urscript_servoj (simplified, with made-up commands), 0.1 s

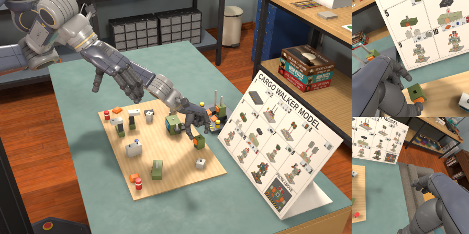R joints -66 83 51 102 -71 -97 -25, 483 -61 411, 0 0 -100, 100 0 0, 96, tips 15 -12 123, 21 106 124, 4 106 125, -13 107 122, -28 104 102. L joints 37 49 -76 67 12 -65 88, 638 246 69, 18 -18 -97, -69 -72 0, 29, tips 15 -16 124, 15 -77 125, 7 -44 74, -10 -40 65, -21 -40 59. Torso joints 697. Base. Camera 828 -809 914, -20 78 -59, 97 25 -1
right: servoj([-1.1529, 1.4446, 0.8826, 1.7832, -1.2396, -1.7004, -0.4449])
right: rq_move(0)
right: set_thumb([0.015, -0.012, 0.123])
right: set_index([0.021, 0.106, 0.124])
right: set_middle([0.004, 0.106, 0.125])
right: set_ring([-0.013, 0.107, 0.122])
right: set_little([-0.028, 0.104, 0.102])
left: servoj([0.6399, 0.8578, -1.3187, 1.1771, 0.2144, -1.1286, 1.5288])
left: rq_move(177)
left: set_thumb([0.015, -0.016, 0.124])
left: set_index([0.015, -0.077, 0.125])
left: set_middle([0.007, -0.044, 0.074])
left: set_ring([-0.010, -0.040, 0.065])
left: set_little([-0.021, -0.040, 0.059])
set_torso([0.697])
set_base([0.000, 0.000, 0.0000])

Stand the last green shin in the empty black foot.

left: servoj([0.6258, 0.8342, -1.3205, 1.1304, 0.1893, -1.0821, 1.5417])
left: rq_move(174)
left: set_thumb([0.015, -0.014, 0.124])
left: set_index([0.015, -0.079, 0.125])
left: set_middle([0.006, -0.044, 0.074])
left: set_ring([-0.010, -0.040, 0.066])
left: set_little([-0.021, -0.039, 0.059])
set_base([0.000, 0.000, -0.0002])
